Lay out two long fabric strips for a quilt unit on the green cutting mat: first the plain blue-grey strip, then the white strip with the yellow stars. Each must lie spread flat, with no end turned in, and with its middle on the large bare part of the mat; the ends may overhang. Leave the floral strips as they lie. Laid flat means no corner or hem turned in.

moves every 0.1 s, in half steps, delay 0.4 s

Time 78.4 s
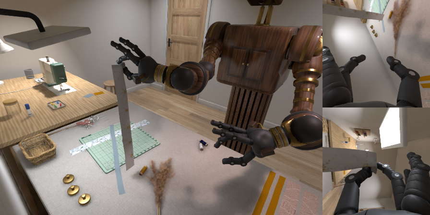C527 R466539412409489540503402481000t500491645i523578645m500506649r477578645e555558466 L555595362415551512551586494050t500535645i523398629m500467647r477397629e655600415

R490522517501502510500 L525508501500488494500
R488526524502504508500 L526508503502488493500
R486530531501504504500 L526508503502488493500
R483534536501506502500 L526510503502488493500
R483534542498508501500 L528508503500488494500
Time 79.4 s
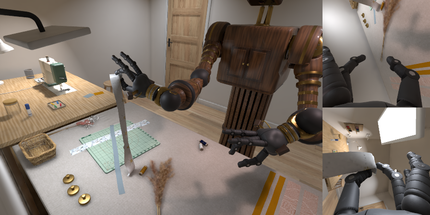C527 R460553424414476545516404478000t500491645i523578645m500506649r477578645e552571473 L569600362421561496561579507050t500535645i523398629m500467647r477397629e668605420

R492570581498510486500 L524508504500488494500
R495576587498510486500 L523508502501490496500
R497584592498508486500 L521506502501490496500
R498590598498508484500 L519506501501492496500
R500596604499506482500 L518506503501492496500
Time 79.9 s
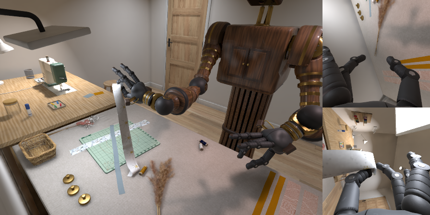C527 R457570442416485553505402479000t500491645i523578645m500506649r477578645e554587484 L576602363426566487564575515050t500535645i523398629m500467647r477397629e673607422

R501598608501504481500 L517504501499492496500
R503596607503504481500 L515504502499494496500
R503590601501500481500 L511504501
R501586593499496482500 L508504500501498498500
R499580585499494482500
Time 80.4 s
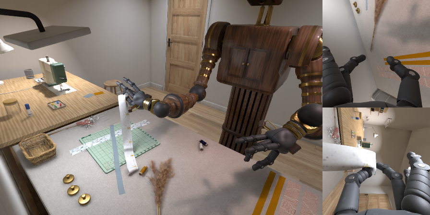C527 R457595469419498558488403481000t500491645i523578645m500506649r477578645e559604504 L582605363430569481566573521050t500535645i523398629m500467647r477397629e678608424

R495576580499494482500
R494574576499492482500
R494572574499492482500
R495568572500492484500
R496564568500492484500
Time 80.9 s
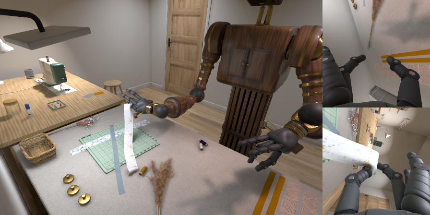C527 R457620495418513556472406480000t500491645i523578645m500506649r477578645e563614529 L584606363432570479566571523050t500535645i523398629m500467647r477397629e679608424

R495560564500492484500
R494554560498492484500
R493546556496494487500
R494538554497496488500
R496532551499498490500
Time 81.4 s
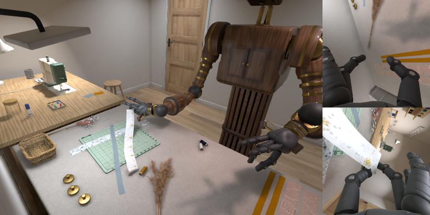C527 R456639515417526549459412477000t500491645i523578645m500506649r477578645e563616550 L584606363432570479567571523050t500535645i523398629m500467647r477397629e679608424

R495528549500498492500
R493524548498498494500
R494520545500498494500
R495518543500500494500
R496516537501500496500
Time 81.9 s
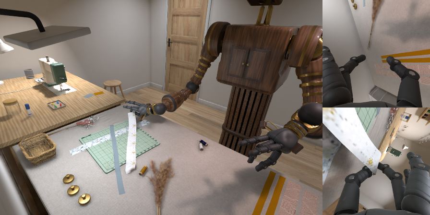C527 R454651530418536545450417477000t500491645i523578645m500506649r477578645e561613565 L584606363432570479567571523050t500535645i523398629m500467647r477397629e679608424

R496514530499500496500
R498510523
hold
hold
R500500500
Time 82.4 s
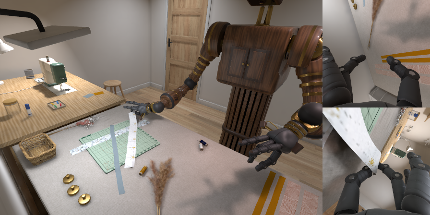C527 R453657541420540544446419476000t500491645i523578645m500506649r477578645e558610574 L584606363432570479567571523050t500535645i523398629m500467647r477397629e679608424

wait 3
R501498502t500508496i500502499m500483491r500502499
R501496504498500499500t500495499i500512494m500500496r500512494
R501496504t500480500i500517490m500520498r500519488
R500494506496500499500t500475500i500520487m500527499r500518488
R500494515t500478500i500514490m500526500r500513491
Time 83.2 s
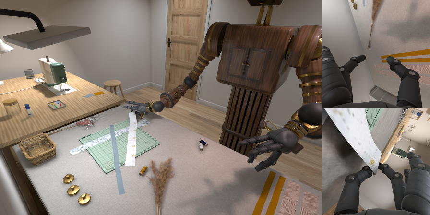C527 R453658543420541544446419477000t500491645i523578645m500506649r477578645e558609575 L584606363432570479567571523050t500535645i523398629m500467647r477397629e679608424

R500494523498502499500t500487500i500509493m500514500r500509493
R502496531499504496500t500494500
R501494535499504496500t500498500m500501500
R502490531497506497500r500502498
R504486522495506497500r500503497
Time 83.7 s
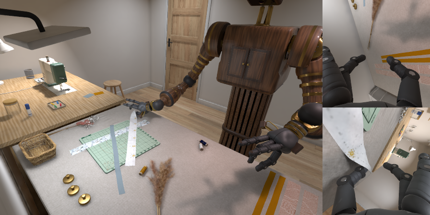C527 R453657546421543543445419479044t500469645i523600632m500530647r477600631e557607580 L584606363432570479567571523050t500535645i523398629m500467647r477397629e679608424

R505476509493504498500
R506466500492504500500
R507452494490504503500
R510442491493504504500
R513436488493502506500
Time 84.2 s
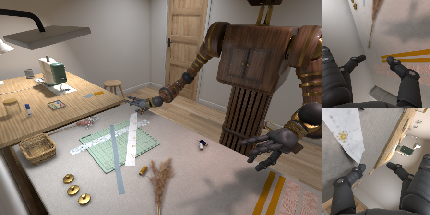C527 R454654553424547545442420484050t500465645i523602630m500533647r477600631e554601588 L584606363432570479567571523050t500535645i523398629m500467647r477397629e679608424

R512434484493502506500
R511436474491500505500
R510434462487498506500
R508430446483494507500
R504428434479492508500
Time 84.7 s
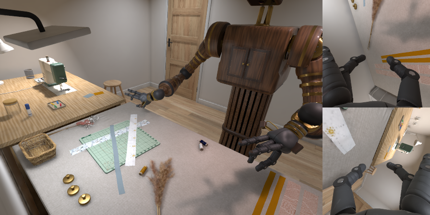C527 R456639551423548543444417492050t500465645i523602630m500533647r477600631e549594595 L584606363432570479567571523050t500535645i523398629m500467647r477397629e679608424

R501432429477490506500
R500436432477488506500
R500446442481488505500
R503460458485492504500
R502478479492496502500
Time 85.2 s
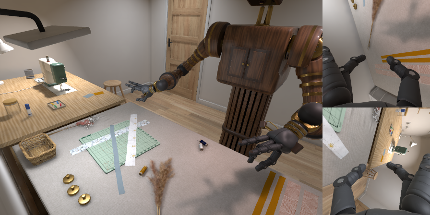C527 R458621537418549531450414503050t500465645i523602630m500533647r477600631e543591595 L584606363432570479567571523050t500535645i523398629m500467647r477397629e679608424

hold
R500500500
hold
hold
R500500500
